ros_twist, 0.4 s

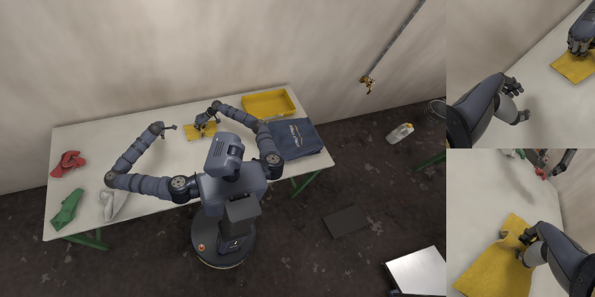R 600 12 832, 0 3 -100, -1 100 3, 8, tips 16 40 122, 21 62 125, 4 64 124, -13 60 122, -28 62 109. L 536 269 954, 0 0 -100, -100 9 0, 42, tips 15 -18 124, 21 -76 125, 4 -76 125, -13 -76 122, -27 -78 110. Base. Camera -318 183 2170, 47 -18 -87, -27 -96 5

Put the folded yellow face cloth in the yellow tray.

right_twist: {linear: {x: 0.000, y: 0.000, z: 0.089}, angular: {x: -0.02, y: 0.00, z: 0.00}}
right_gripper: {position: 0.000}
right_thumb: {thumb_x: 0.000, thumb_y: 0.000, thumb_z: 0.000}
right_index: {index_x: 0.000, index_y: 0.000, index_z: 0.000}
right_middle: {middle_x: 0.000, middle_y: 0.000, middle_z: 0.000}
right_ring: {ring_x: 0.000, ring_y: 0.000, ring_z: 0.000}
right_little: {little_x: 0.000, little_y: 0.000, little_z: 0.000}
left_twist: {linear: {x: 0.000, y: 0.000, z: 0.000}, angular: {x: 0.00, y: 0.00, z: 0.00}}
left_gripper: {position: 0.042}
left_thumb: {thumb_x: 0.000, thumb_y: 0.000, thumb_z: 0.000}
left_index: {index_x: 0.000, index_y: 0.000, index_z: 0.000}
left_middle: {middle_x: 0.000, middle_y: 0.000, middle_z: 0.000}
left_ring: {ring_x: 0.000, ring_y: 0.000, ring_z: 0.000}
left_little: {little_x: 0.000, little_y: 0.000, little_z: 0.000}
cmd_vel: {linear: {x: 0.000, y: 0.000}, angular: {z: 0.000}}
